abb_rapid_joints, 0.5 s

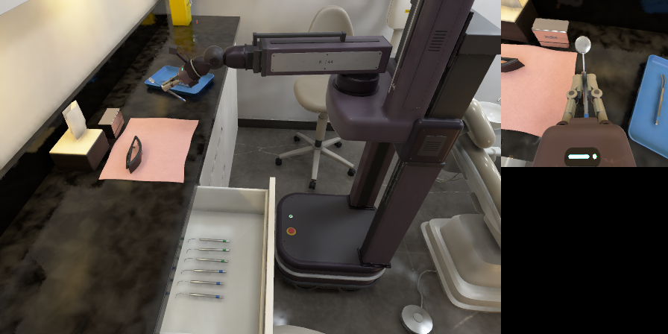R joints -7 5 4 2 -29 -7, 704 87 371, 87 13 -48, 18 -98 7, 7. Torso joints 693. Camera 353 1057 914, 5 -73 -68, -100 -7 0
MoveAbsJ [-7.2,5.1,3.6,2.1,-29.0,-6.9], vmax, fine, tool0;
g_MoveTo 7.0;
Set_torso [693.3];

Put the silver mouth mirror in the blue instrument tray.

MoveAbsJ [4.7,6.8,5.3,10.4,-33.0,-8.6], vmax, fine, tool0;
g_MoveTo 0.3;
Set_torso [692.0];
